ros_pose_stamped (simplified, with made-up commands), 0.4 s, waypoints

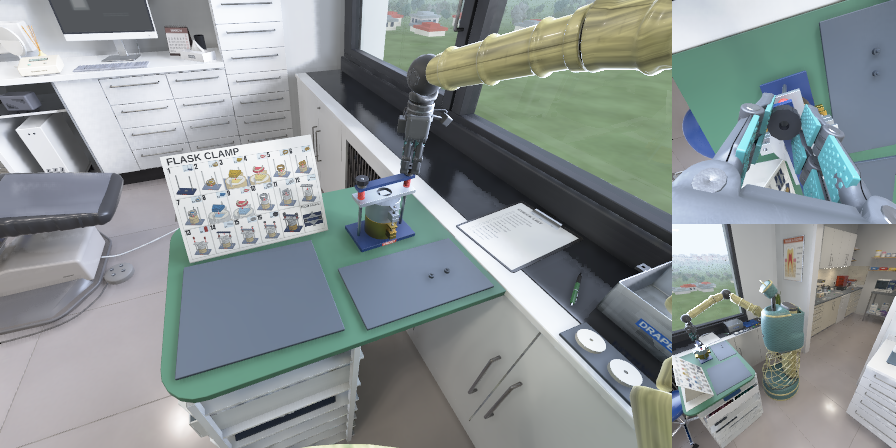R 873 -284 232, 1 0 -100, -96 29 -1, 31. Base. Head -5 40. Camera 135 -8 653, 76 -7 -64, -9 -100 0
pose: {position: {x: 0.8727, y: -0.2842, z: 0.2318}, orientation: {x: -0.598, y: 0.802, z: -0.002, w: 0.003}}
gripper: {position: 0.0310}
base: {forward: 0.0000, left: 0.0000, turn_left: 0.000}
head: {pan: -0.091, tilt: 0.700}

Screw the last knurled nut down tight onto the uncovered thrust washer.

pose: {position: {x: 0.8711, y: -0.2837, z: 0.2313}, orientation: {x: -0.215, y: 0.977, z: 0.000, w: 0.001}}
gripper: {position: 0.0253}
base: {forward: 0.0000, left: 0.0001, turn_left: 0.000}
head: {pan: -0.093, tilt: 0.700}
